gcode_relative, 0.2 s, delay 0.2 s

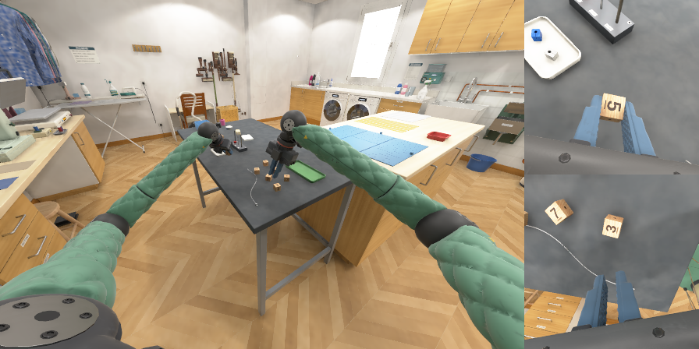R 712 232 984, -9 27 -96, -32 -92 -23, 12. L 881 555 951, 68 4 -73, 4 -100 -1, 24. Camera 146 41 1347, 78 33 -53, 39 -92 0

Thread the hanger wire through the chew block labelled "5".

T1 G91 G1 X1.2 Y4.3 Z-2.1 A-0.4 B-0.4 C0.7 S12.3
T2 G91 G1 X-4.5 Y-3.8 Z9.6 A3.9 B0.5 C-6.9 S0.3
